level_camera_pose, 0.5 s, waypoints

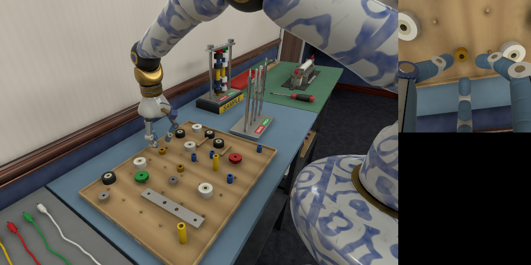R -137 378 583, 0 100 -1, -97 0 -23, 33, tips 0 -25 147, 21 12 146, -21 12 146. Base. Camera 1220, -2 52 85, 100 4 0
R466594396500600499403500477033t500500500i500500500m500500500 B500500500

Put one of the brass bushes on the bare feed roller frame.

R466604397500600499403500477033
